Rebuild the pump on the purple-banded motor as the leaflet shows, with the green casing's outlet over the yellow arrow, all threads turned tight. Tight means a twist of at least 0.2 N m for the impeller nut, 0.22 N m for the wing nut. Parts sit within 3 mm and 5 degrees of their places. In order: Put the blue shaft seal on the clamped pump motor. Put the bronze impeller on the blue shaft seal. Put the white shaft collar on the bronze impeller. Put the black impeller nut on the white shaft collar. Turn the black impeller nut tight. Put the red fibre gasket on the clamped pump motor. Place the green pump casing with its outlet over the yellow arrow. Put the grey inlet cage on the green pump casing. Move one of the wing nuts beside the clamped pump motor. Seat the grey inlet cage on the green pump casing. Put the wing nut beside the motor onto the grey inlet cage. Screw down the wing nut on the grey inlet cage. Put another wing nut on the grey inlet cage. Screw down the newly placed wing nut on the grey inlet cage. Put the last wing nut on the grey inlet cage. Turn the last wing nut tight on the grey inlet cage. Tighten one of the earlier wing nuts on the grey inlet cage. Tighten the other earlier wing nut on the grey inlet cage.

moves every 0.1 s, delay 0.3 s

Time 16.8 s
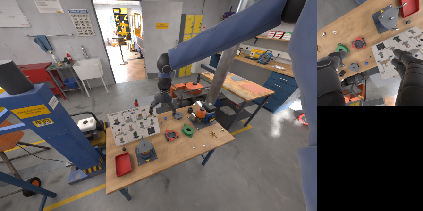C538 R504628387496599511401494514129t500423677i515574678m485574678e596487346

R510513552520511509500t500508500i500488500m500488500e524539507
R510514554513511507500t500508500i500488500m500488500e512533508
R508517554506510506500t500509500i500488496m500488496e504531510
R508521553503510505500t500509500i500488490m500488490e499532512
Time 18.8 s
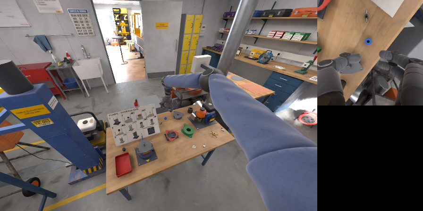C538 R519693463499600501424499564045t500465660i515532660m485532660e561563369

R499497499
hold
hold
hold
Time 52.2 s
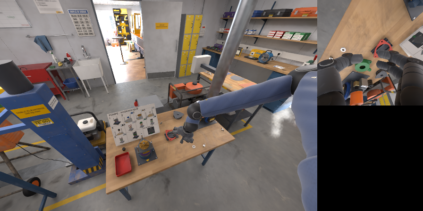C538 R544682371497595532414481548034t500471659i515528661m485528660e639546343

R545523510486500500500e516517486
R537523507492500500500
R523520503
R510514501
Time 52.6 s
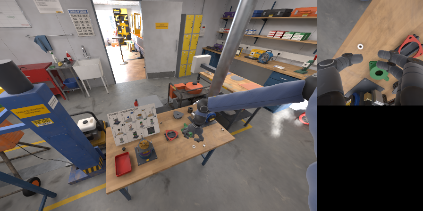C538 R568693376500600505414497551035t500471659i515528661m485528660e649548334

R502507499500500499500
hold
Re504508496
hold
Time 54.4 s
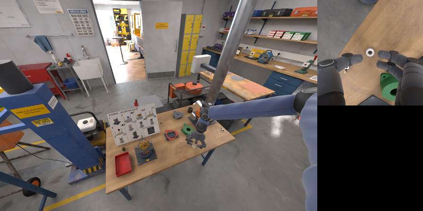C538 R575714373500600500414500551035t500471659i515528661m485528660e652564332

R499505499
hold
hold
Rt500504500i500496500m500496501
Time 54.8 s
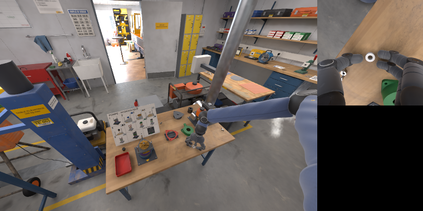C538 R575719372500600500414500551034t500471659i515527660m485528660e650567333

R500500499t500505500i500495500
Rm500495500
R500499498t500503500i500495500m500495500
Rt500503500i500496500
Ri500496500m500496500
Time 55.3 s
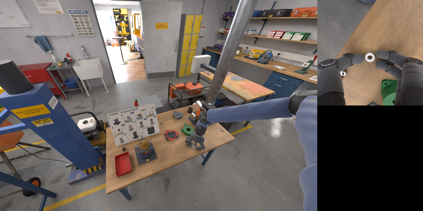C538 R575719373500600500414500550027t500474658i515523660m485524660e651568333

Rt500503500i500496500m500496500
Rt500503500i500496500m500496500
Rt500504500i500496500m500496500
Rt500499500i500501500m500496500
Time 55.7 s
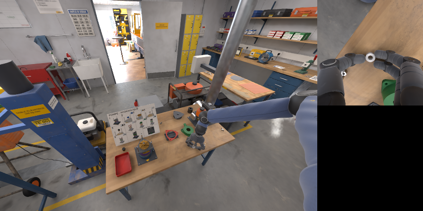C538 R575719372500600500414500550019t500477658i515519660m485519659e651567333

Rm500496501
Rm500499501
Rt500503500i500498500m500501500
Rt500504499i500497499m500500499
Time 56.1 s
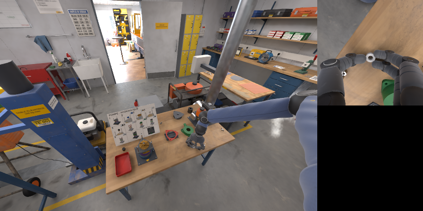C538 R575719372500600500414500551015t500478659i515518660m485515660e651567333

hold
Ri500497499m500499499
R499497499
R499494499m500499500
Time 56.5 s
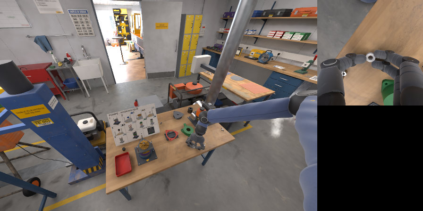C538 R575719372500600500414500551014t500479658i515518660m485514659e651567333

R499491499
R499489499
R499487499
R499487500
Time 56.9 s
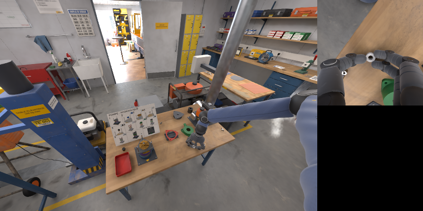C538 R575718372500600500414500551014t500480658i515518660m485514659e651567332

R499488500
R499491500
hold
R498497499
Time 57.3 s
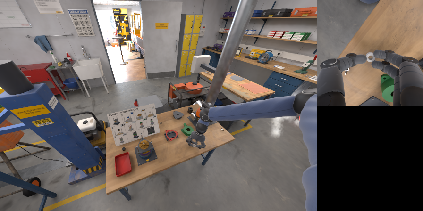C538 R575713372500600500414500551014t500480658i515517660m485514660e652565331

hold
hold
R499499499
hold
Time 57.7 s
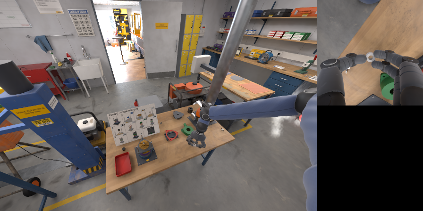C538 R575712372500600500414500550014t500480658i515517660m485514660e653564331

R499498499
R495491498e500493501
R489482498
R476473497500500501500
R463469495
R455467493500500501500e482488517
R450468492e478487521
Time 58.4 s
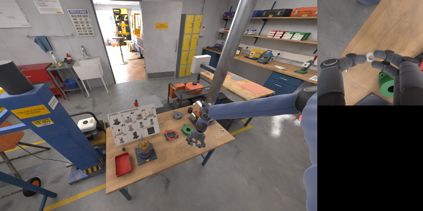C538 R573709372500600500414500551014t500480658i515517660m485514660e652562332

R449469493500501501500e474489522
R447470493501501502500e473489521
R447472492
R447471492500500501500
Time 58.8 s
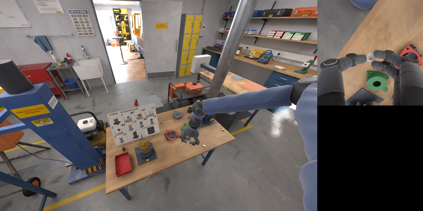C538 R555695369498600500414498551014t500480658i515517660m485514660e644555339

R447472493500500502500e466490521
R446473492i500496499e466489520
R446472492500500502500e464488519
R446472492500501502500e463489518
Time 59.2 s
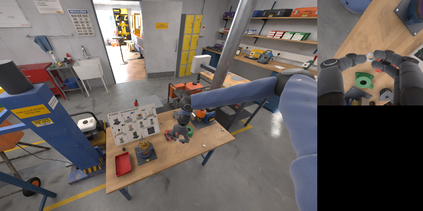C538 R532683366496600502414496551014t500480658i515517660m485514660e630551349

R446473493e460488518
R446474492500500502500e458489516
R446475492500500502500t500501500i500497498e458490514
R445477493501501502500e458492513
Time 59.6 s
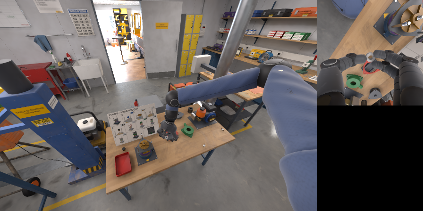C538 R509671363493600502415493552013t500480658i515517661m485514660e613545357

R444481492e454494512
R446488492501500502500e457500511
R464509494e472512508
R484528497500500501500e488522505
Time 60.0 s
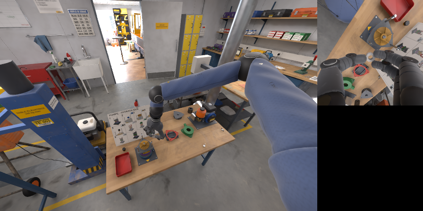C538 R486661360491600503415491553013t500480659i515517660m485514660e593540364

R497535498e497528502
R500528500t500502499e500524501
R500522498e501518501
R498515498
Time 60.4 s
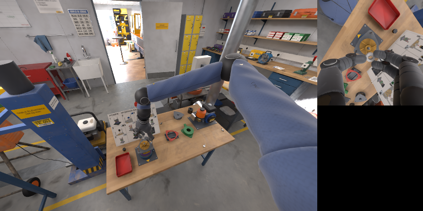C538 R471665358490599503416490553013t500479659i515517660m485514660e579544368

R498509498
hold
hold
hold
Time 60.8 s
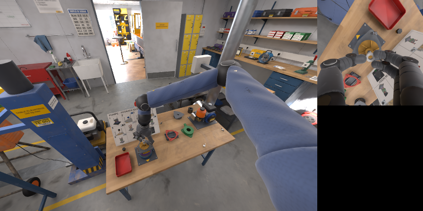C538 R470674358489599503416490553013t500480658i515517660m485514660e577550368

hold
hold
hold
R499505499501500500500
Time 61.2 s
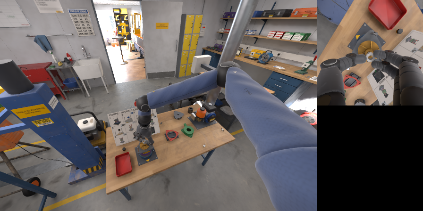C538 R470675358489599503416489553013t500480658i515517660m485514660e578551368

R499510499
R499511499501500500500
R499509499
R499507499
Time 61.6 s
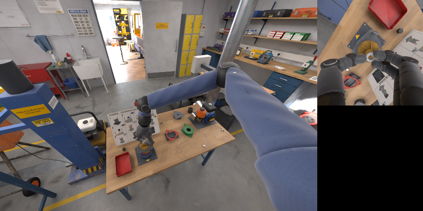C538 R470677358489599504416489553013t500480658i515517660m485514660e578552369

R499506499
R499505499
R499504499
R499502499
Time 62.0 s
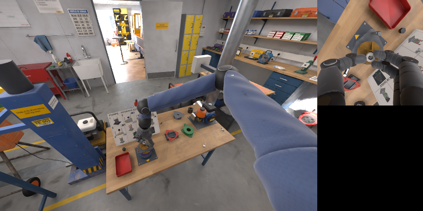C538 R470681358489599504416489553013t500480658i515517660m485514660e577555369

hold
hold
R499500499t500501500i500498499
R499499499t500500501i500499500m500499500
Rt500498500i500502500m500502500
